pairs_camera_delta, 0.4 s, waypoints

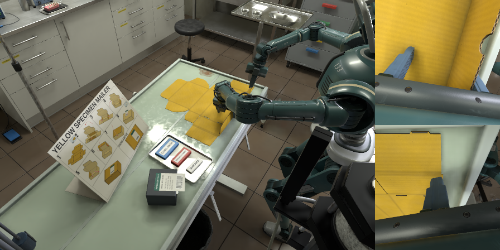R 358 -219 1414, -19 84 51, 93 32 -18, 0. L 204 -62 1300, 22 49 84, 85 33 -41, 80. Base. Camera 909, 0 -70 -72

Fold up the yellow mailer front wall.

R: position x=+13 y=+29 z=-20 rotation rx=-2.4 ry=+11.2 rz=+5.1 grip=+1 | L: position x=+1 y=+12 z=+9 rotation rx=-2.1 ry=+2.0 rz=-1.6 | base forward=+0 left=+0 turn_left=+0.0
